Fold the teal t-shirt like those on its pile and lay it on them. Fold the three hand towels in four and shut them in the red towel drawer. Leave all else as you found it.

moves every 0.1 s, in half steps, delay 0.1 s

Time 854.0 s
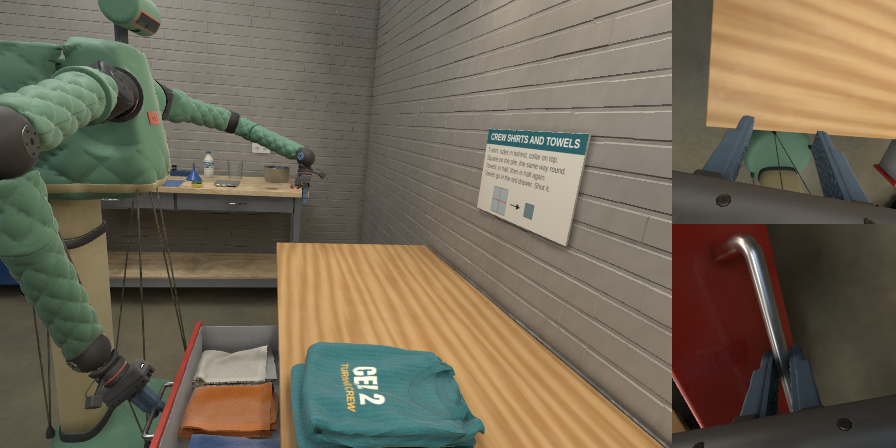C514 R409672454566575510426566489012e370514403 L469593702504597474514474404056e363507780

R575500510
R579500510
R577500510
R579500510e530514511
R579500510e534514513
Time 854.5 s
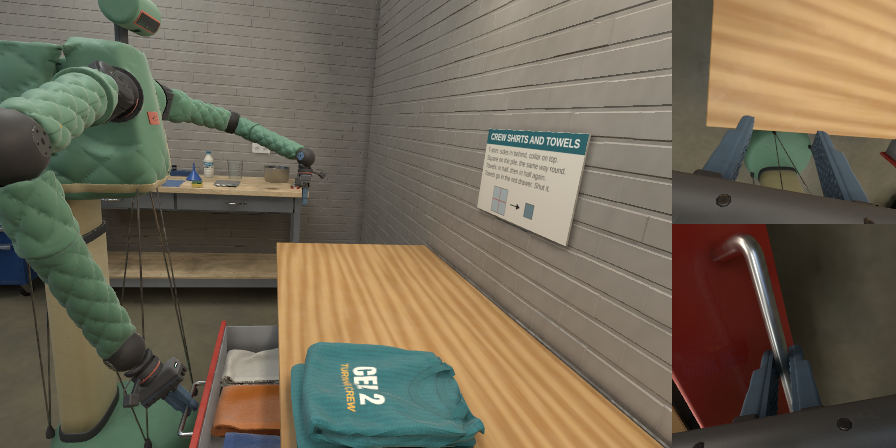C514 R427672457566575510426566489012e373516404 L469593702504597474514474404056e363507780

R577500510
R574500508
R574500508
R568500507
R562500506
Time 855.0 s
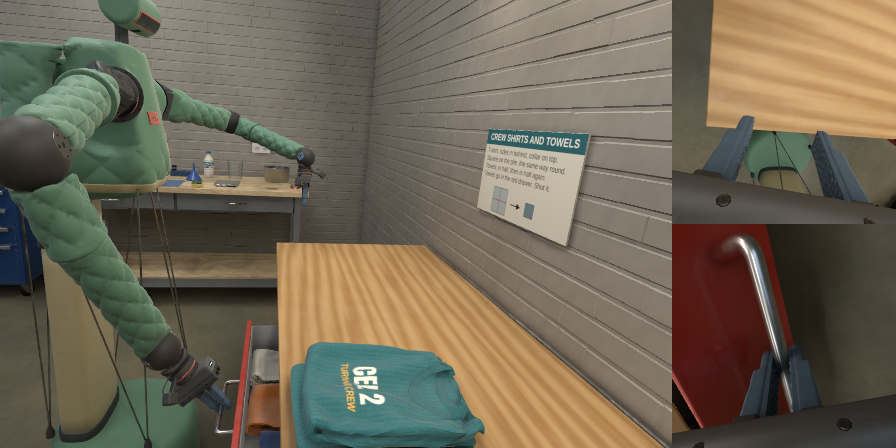C514 R446672459566575510426566489012e380519406 L469593702504597474514474404056e363507780

R562500506
R558500505
R549500504e531514515
R541500504e529510514
R537500502e524510512
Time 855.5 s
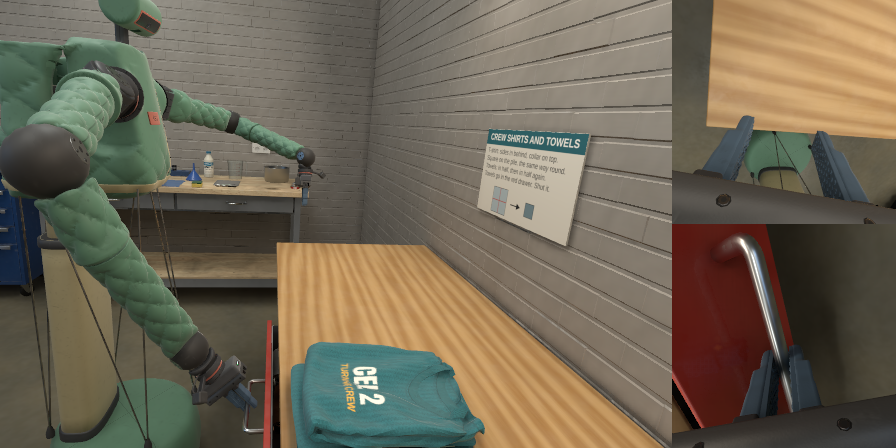C514 R461672462566575510426566489012e385521409 L469593702504597474514474404056e363507780

R529500501e520510511
R524500500
R514500500
hold
hold
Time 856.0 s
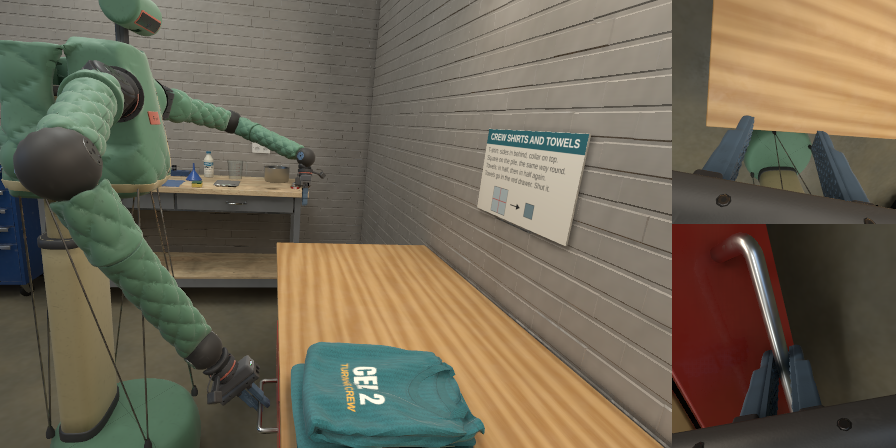C514 R468672463566575510426567489012e389522410 L469593702504597474514474404056e363506780

R506500497
R512500498
R514500500
R514500500
R512500498
R510500498
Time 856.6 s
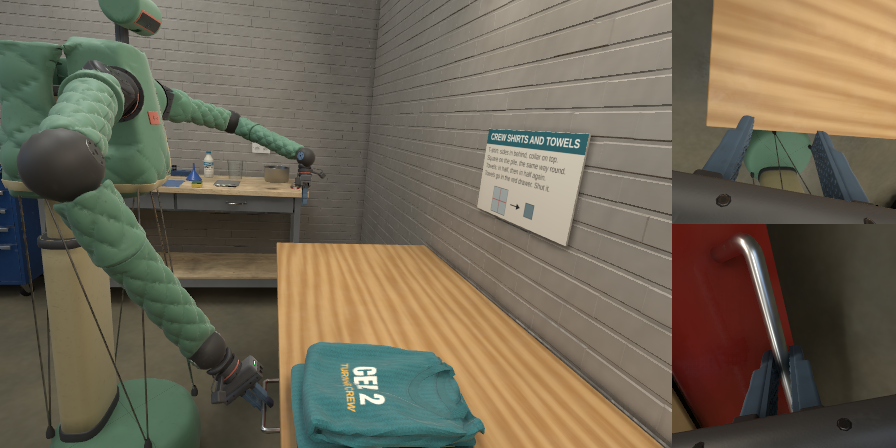C514 R470672463566575510426567489012e390522411 L469593702504597474514474404056e363506780

R508500499
R510500498
hold
hold
R504500499502502500515
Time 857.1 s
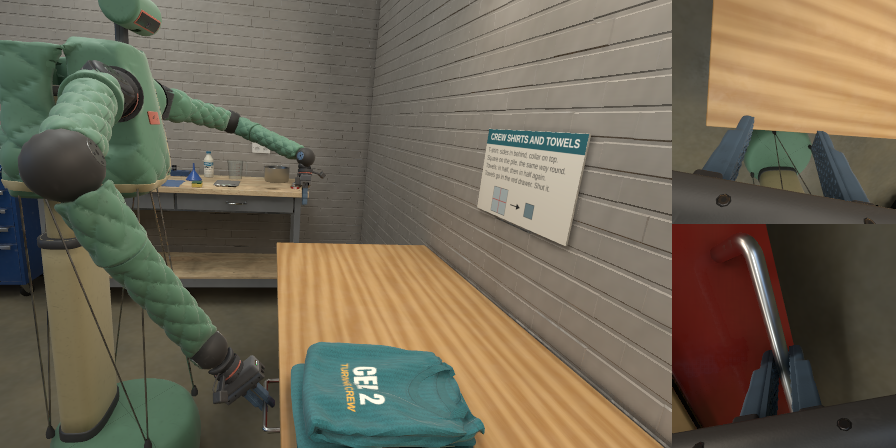C514 R470672463566575510426566489012e390522411 L469593702504597474514474404056e363506780

R500498498
R498498498
R494498501500500498507
R492496501
R490494502500500500500
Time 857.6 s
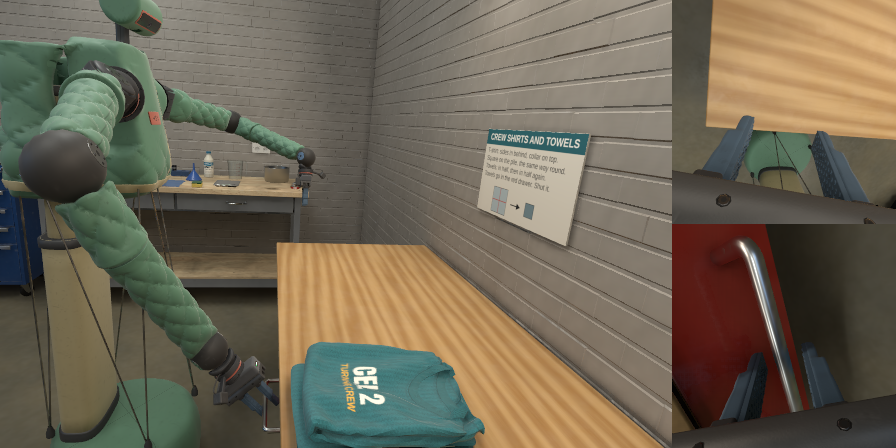C514 R471673463566574510426567489034e390522411 L470593702503597474514474404056e363506780

R484482499
R473470498
R463456494
R454446493500500500512 L498498500500500500506
R448442494499500504500 L496498501
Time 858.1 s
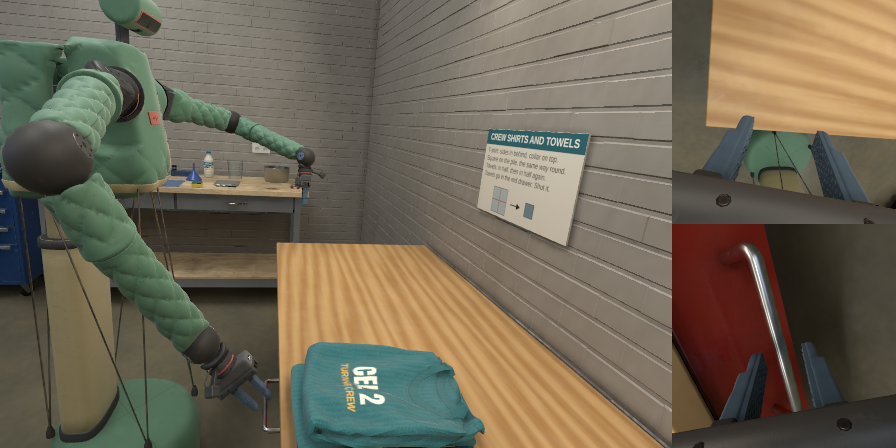C514 R465667462566575510426567489034e385518408 L469593702504597474514474404056e363506780

R445440497498500511517 L492496501500500500513
R443438501498500514500 L488496502
R439436502498500514511 L486494500500500500507
R440432506498498514500 L482494499
R440430506498498514512 L477492498498500500507
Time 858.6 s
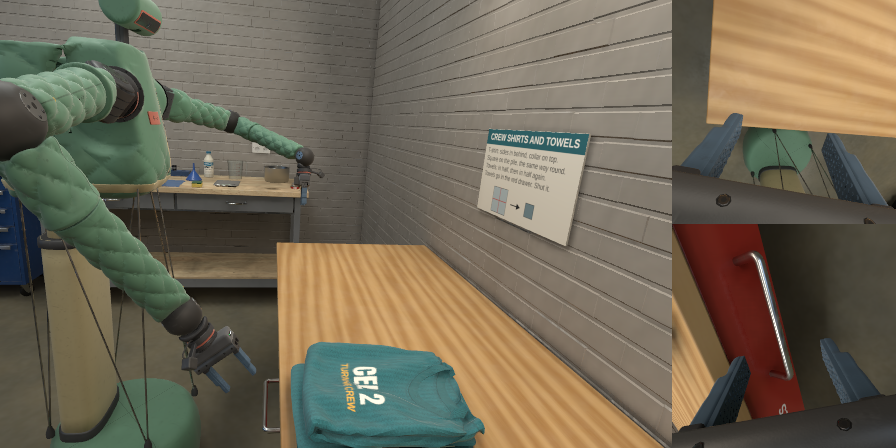C514 R451652461559580508421560489068e372504402 L468593702503597475514474404076e362506780

R445432509498500514500 L471490499
R451432510498500514507 L469488499500500500507
R457434511498500514500 L467488497
R459434513498500514508e450468494 L465490496500500500507
R462434516498500514500e450472494 L461488496
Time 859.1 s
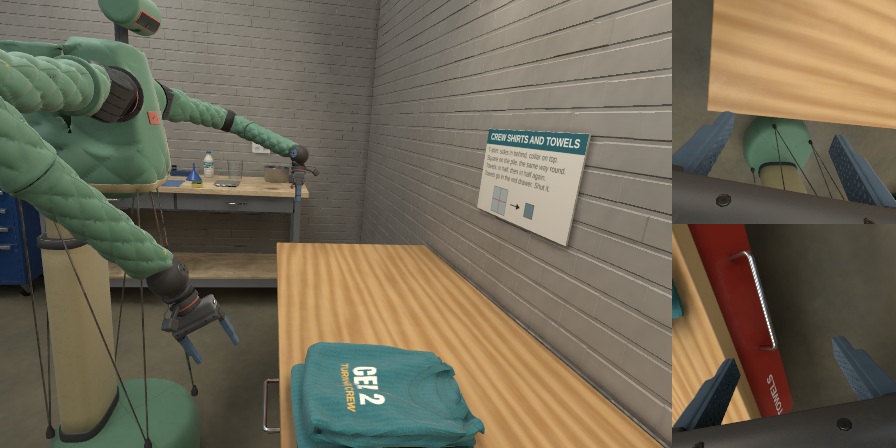C514 R438634463548587507413548487087e355491398 L461590701503597474514474404090e357505782

R465434520498500514507 L459486496500500500507
R467434522498500514500 L457484495
R469434523498500514508 L453486495500500500507
R474436524498500512500 L455486495
R476440524498500512500 L455486495
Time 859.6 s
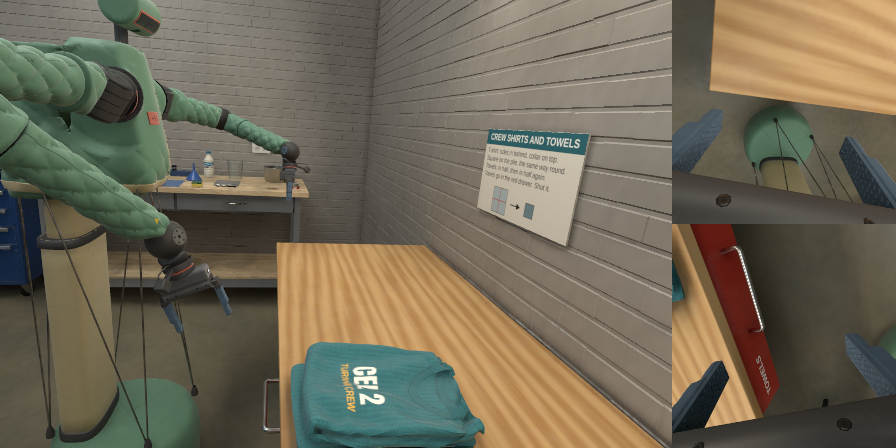C514 R429617468536593505408537487110e343483397 L450587699504597474514474404110e348503784

R484460515499500508500 L471490497
hold
hold
R500500500
hold
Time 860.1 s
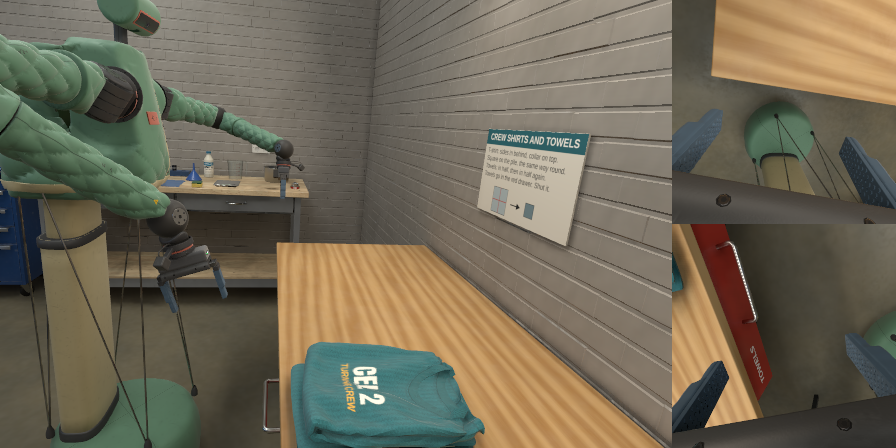C514 R426609471531595504406531486110e340480397 L445586698504597474514474404110e344502785

hold
L494498503
L494498503
hold
hold
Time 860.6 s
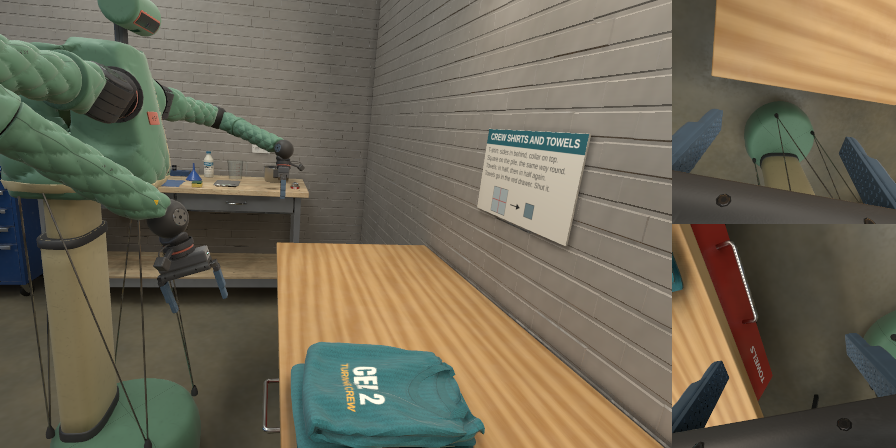C514 R426609471531595505406531486110e340480397 L444586698503597474514474404110e343502785

hold
hold
hold
hold
hold
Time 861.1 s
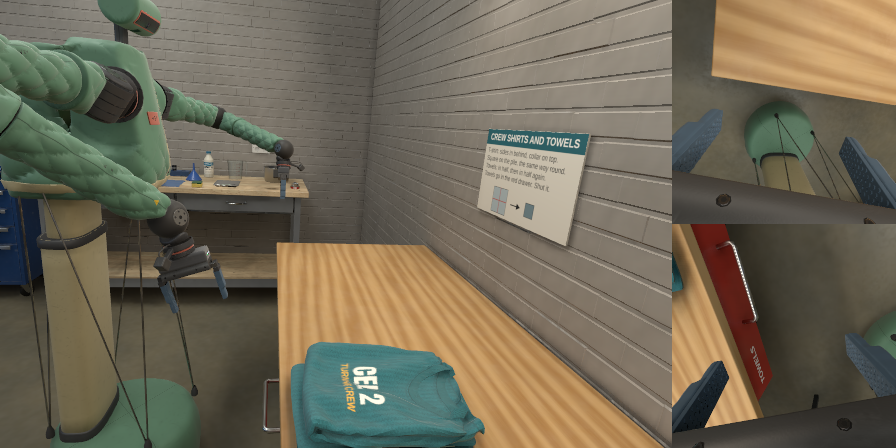C514 R426609471531595505406531486110e340480397 L444586698503597474514474404110e343502785

hold
hold
hold
hold
hold
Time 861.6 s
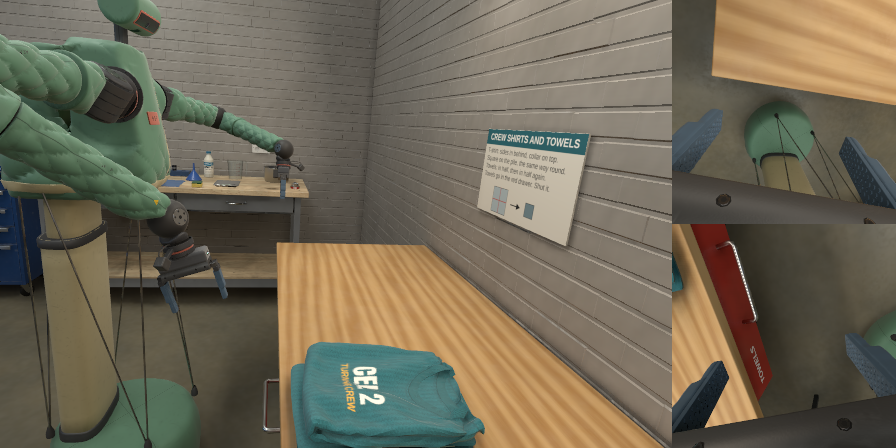C514 R426609471531595505406531486110e340480397 L444586698503597474514474404110e343502785

done
